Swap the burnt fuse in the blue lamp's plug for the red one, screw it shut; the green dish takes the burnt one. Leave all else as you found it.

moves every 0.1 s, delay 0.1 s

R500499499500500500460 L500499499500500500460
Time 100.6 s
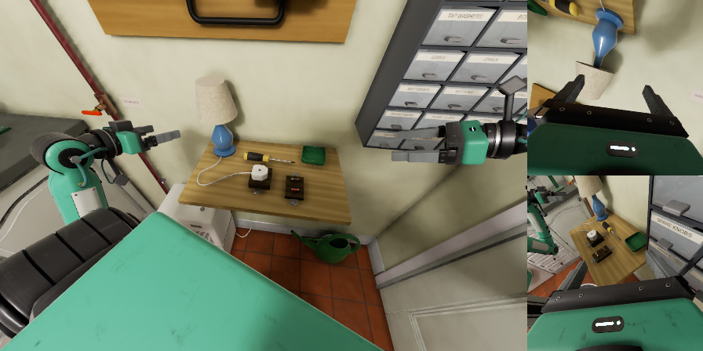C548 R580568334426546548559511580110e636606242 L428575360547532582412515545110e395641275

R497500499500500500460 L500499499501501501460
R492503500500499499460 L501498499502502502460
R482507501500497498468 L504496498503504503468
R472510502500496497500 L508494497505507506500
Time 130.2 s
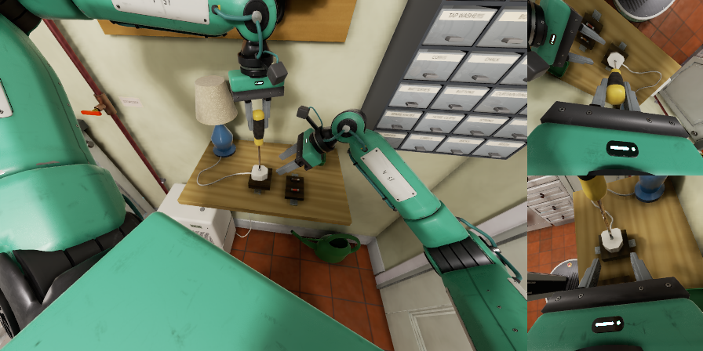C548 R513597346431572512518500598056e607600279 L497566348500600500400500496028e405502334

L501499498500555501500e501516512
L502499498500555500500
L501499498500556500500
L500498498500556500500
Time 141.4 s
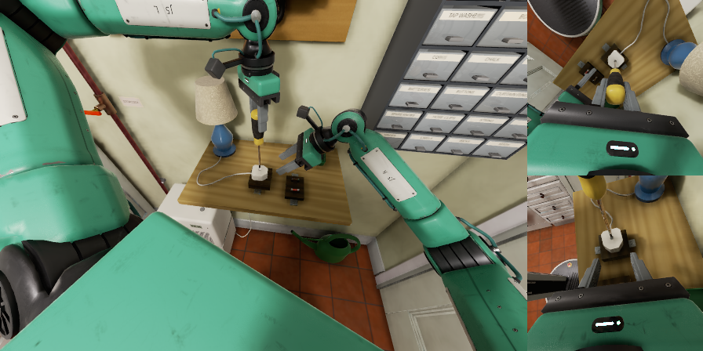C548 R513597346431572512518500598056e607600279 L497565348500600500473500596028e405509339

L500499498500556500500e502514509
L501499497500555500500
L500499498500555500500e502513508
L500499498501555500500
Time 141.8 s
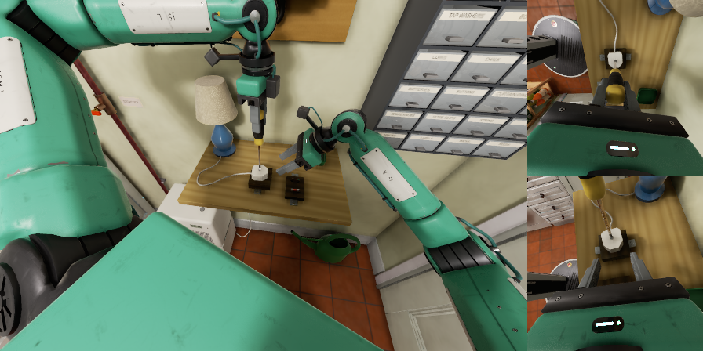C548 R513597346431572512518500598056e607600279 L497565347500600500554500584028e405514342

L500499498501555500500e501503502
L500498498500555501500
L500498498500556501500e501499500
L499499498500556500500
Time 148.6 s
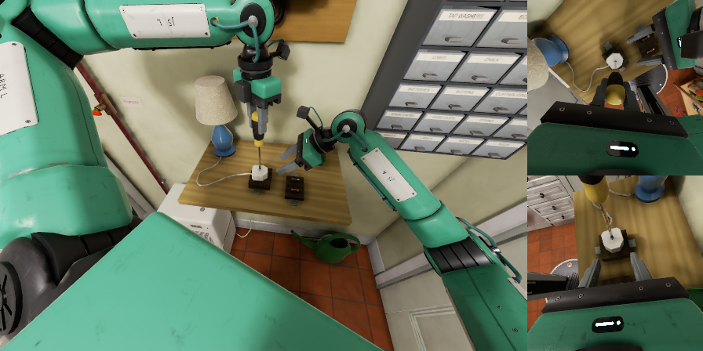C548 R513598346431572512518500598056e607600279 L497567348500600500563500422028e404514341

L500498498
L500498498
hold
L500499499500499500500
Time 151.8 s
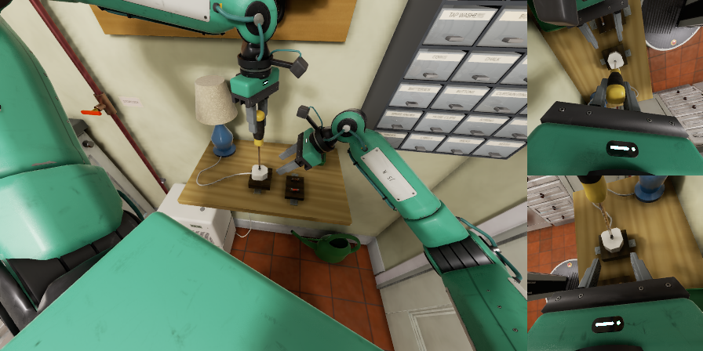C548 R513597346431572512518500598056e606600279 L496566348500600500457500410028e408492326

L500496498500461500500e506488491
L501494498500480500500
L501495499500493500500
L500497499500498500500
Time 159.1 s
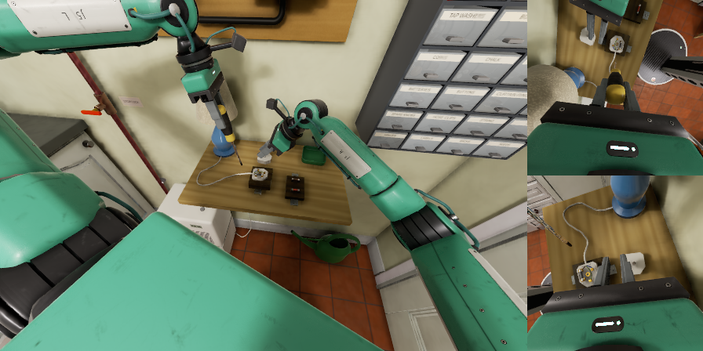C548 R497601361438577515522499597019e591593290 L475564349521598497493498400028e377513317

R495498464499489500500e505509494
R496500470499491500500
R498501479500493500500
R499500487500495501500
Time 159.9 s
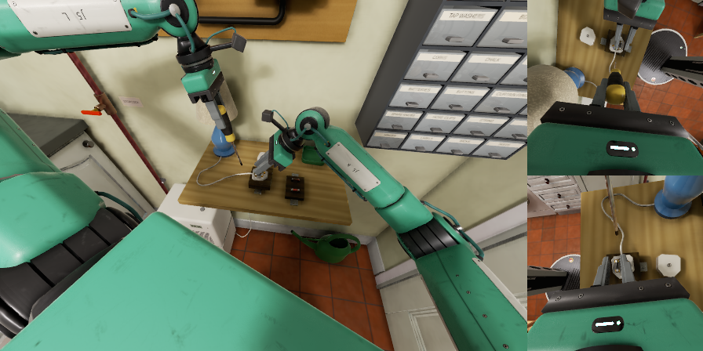C548 R495601345436576503505500600019e594597287 L475564349521598497493498400028e377513317

hold
R501500499500500500494 L503500499
L506502500
R501502499 L511504503
R500503499500501500500 L516506505
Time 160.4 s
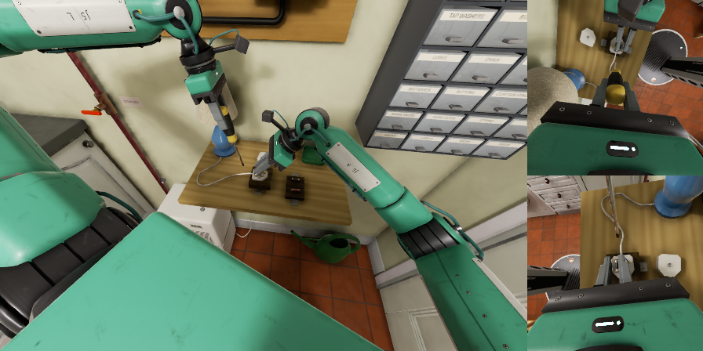C548 R495602345436576503505500600013e594597287 L477565350520598497493498400028e380511318

R500504499500502500500 L518509505
R500505498 L518510505
R500506498501501500500 L513511503
R500506499 L508511501
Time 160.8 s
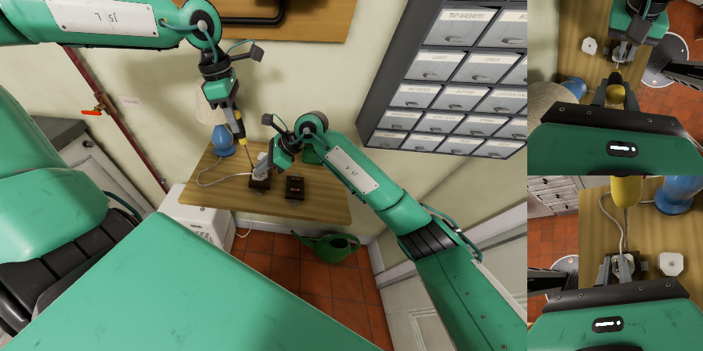C548 R494604345436576505507500600013e594599286 L484570353520598497493498400028e386506322

R500505499500501500500 L504509499
R501504499 L503505498
R501503498 L502503498
R501502498
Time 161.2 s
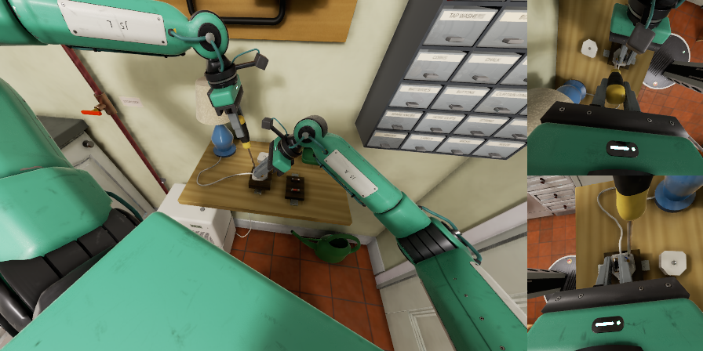C548 R495607345436576505508500600013e594600286 L486573353520598497493498400028e388505323

L501503499
hold
R500499500500500500487
hold
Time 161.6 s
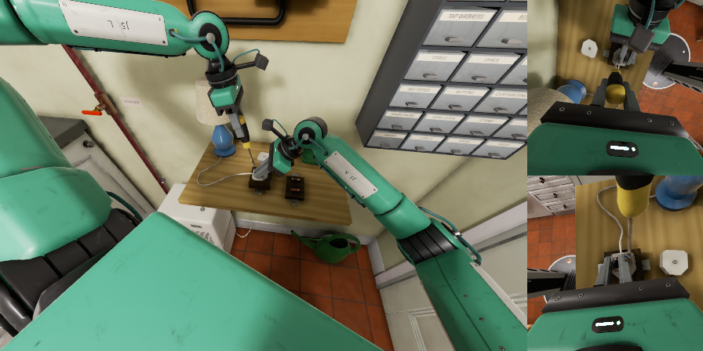C548 R495607345436576505508500600013e594600285 L486573353520598497493498400028e388505323

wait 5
R501498499
R501497499
R501495498
R501493498
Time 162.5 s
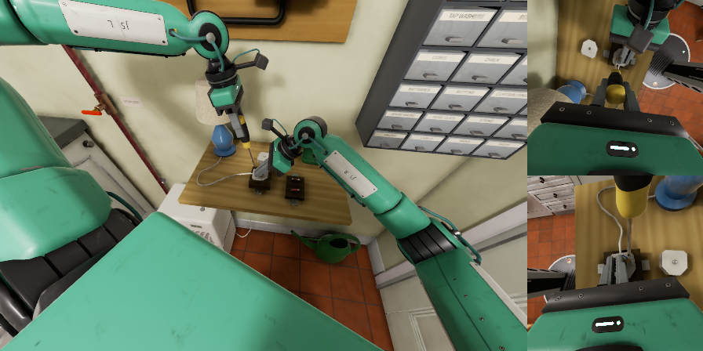C548 R495606345436576505508500600005e594600286 L486573353521598497493498400028e388505323

R502492499 L501503498
R502492499
R502492499
R502493499
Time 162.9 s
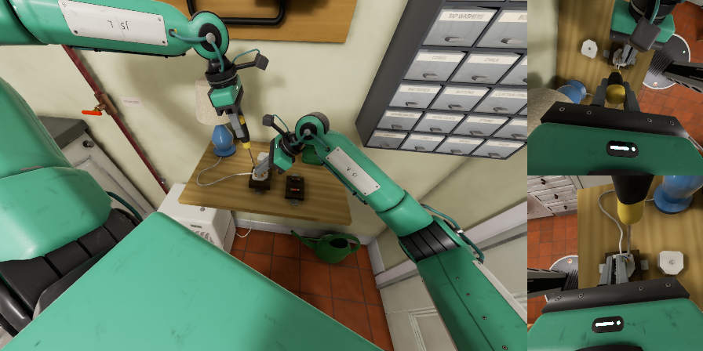C548 R495603345436576505508500600005e595599286 L486573353521598497493498400028e388505323

R502493499
R502494499
hold
R501498499
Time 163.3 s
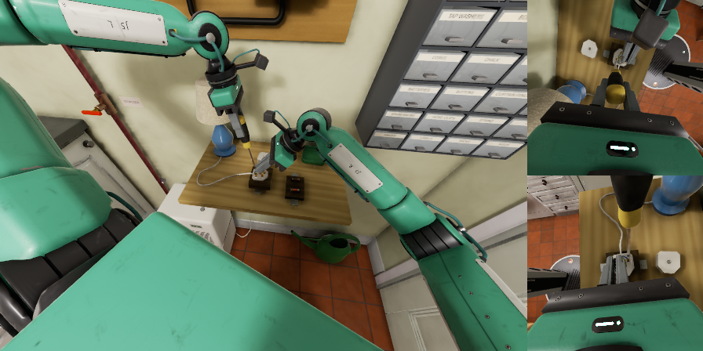C548 R496601345436577505508500600005e595597287 L486573353521598497493498400028e388505323

hold
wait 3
R504499499
R508498499500501500500
R514498500500503500500
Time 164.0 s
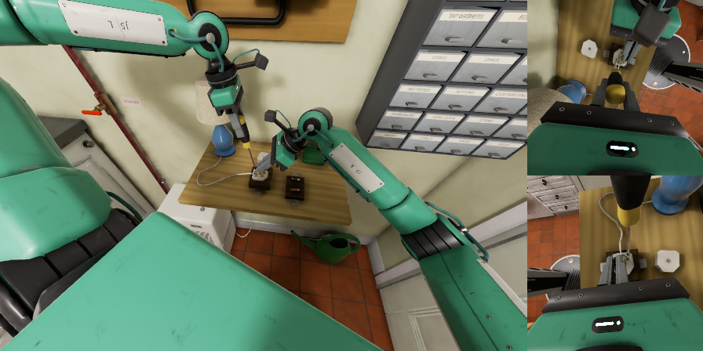C548 R497601345436577505509500600005e596597286 L486573353521598497493498400028e388506323

R518498502500506500500
R521500506500511500500
R522501510500515500500
R522502513500517500500
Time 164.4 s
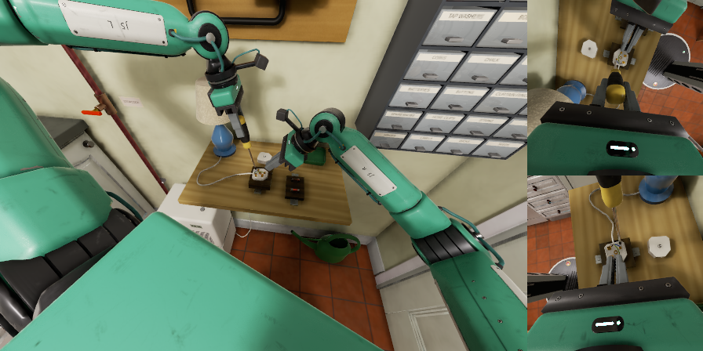C548 R506601348438577515524500597005e602598283 L486573353521598497493498400028e388505323

R521502514500518500500e510505492
R521502514500519500500
R521502514501519500500
R522502515501519500500
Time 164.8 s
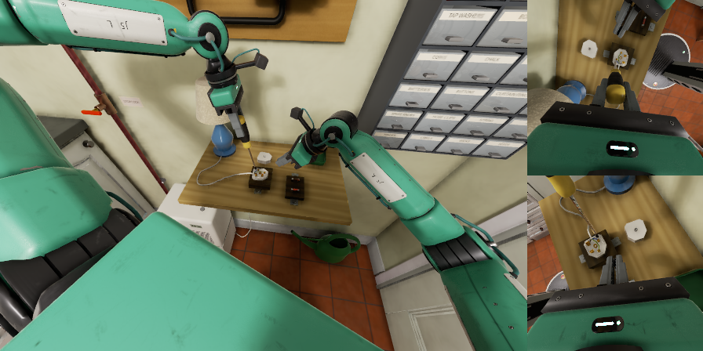C548 R515602355444577532550500587005e607599279 L486573353521598497493498400028e388506323

R522502514500518500500
R522502514500519500500
R522502514500519500500
R522502514500519500500
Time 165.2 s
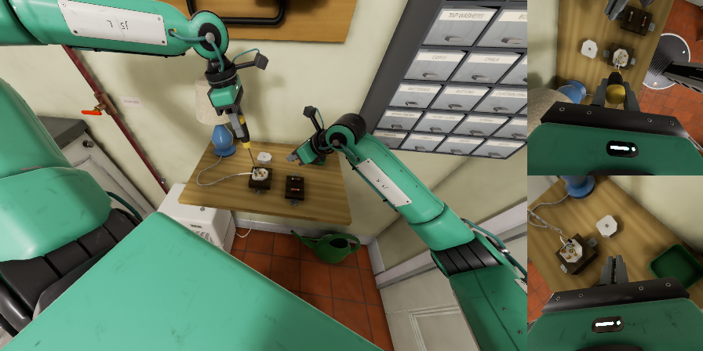C548 R523603361454577545570500572005e609599278 L486573353521598497493498400028e388506323

R523502514501519500500
R523502513501519500500
R523502513500518500500
R523502513500518500500
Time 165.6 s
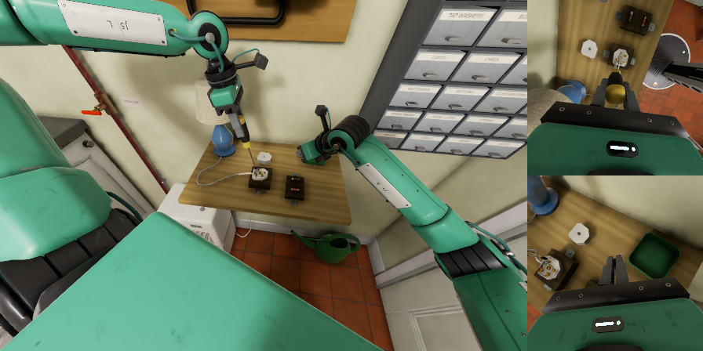C548 R534605368470576557589500546005e611599276 L486573353521598497493498400028e388506323

R522502513500519499500
R522503512500519499500
R521503512500517500500e494503502
R518504512500514500500
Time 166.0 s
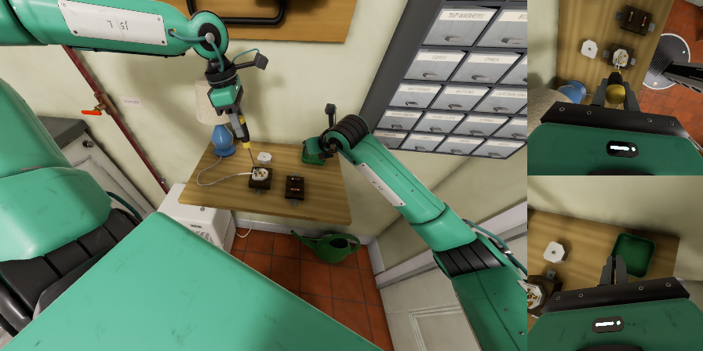C548 R544606374487577563598500520005e610600277 L486573353521598497493498400028e388506323

R513506510500511500500
R507505507501507500500
R503504504
R501502502500501500500
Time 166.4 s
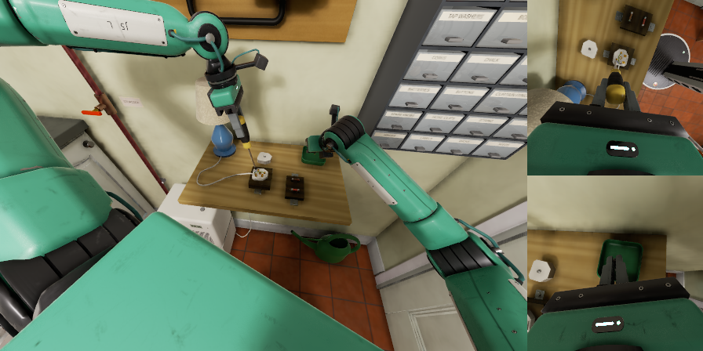C548 R547609378494576564600500509005e608601278 L486573353521598497493498400028e388506323

R501500500
hold
hold
R501502499
R500505499
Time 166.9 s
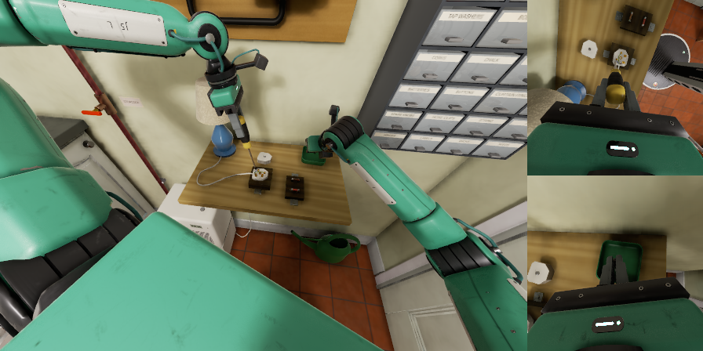C548 R547609378494577564600500509005e608601278 L486573353521598497493498400028e388506323

R500508499
R501510499
R501510499
R500509499
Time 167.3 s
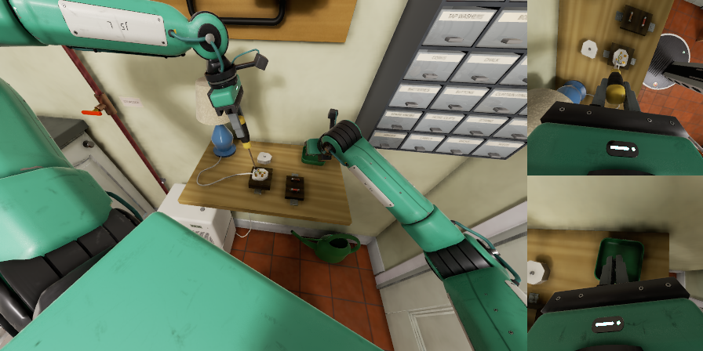C548 R548613378494577564600500509005e608603277 L486573353521598497493498400028e388506323

R500506499
R500503499500500500510
R500501499500500500508
hold
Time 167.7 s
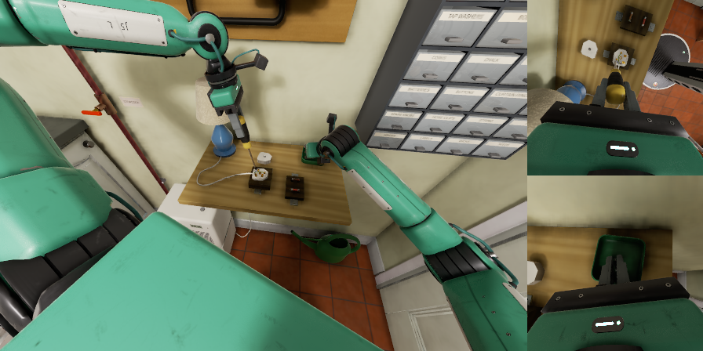C548 R547616378494577564600500509015e608604276 L486573353521598497493498400028e388506323

hold
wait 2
R501495498
R501490497
R500485495500499500500
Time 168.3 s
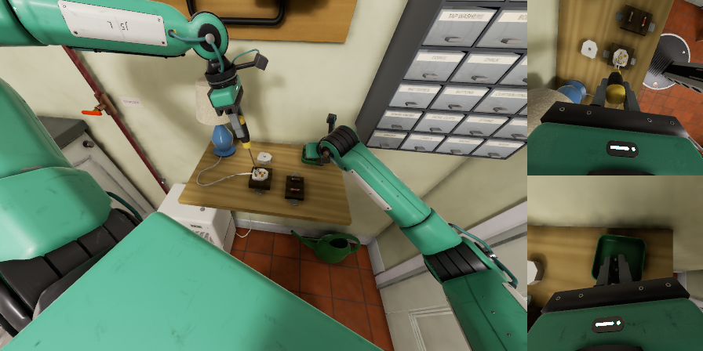C548 R548615378494577564600500509013e608603276 L486573353521598497493498400028e388506323

R498481492500497500506
R496480489500493500500
R494484486500490500500
R492491483500486500500
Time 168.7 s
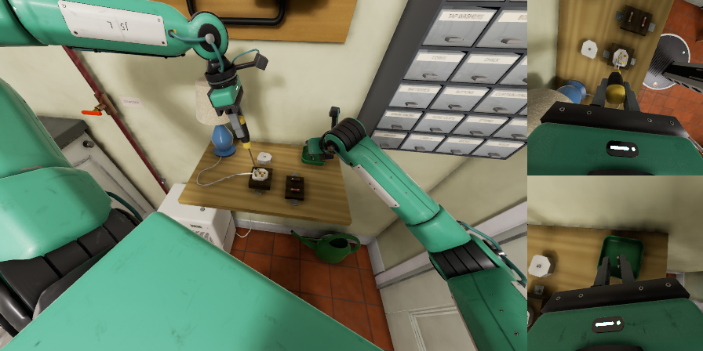C548 R546607374490577563599500516019e611600276 L486573353521598497493498400028e388506323

R490496482500484500500
R489499481500482500500
R488499480500481500500
R488499479500482500500
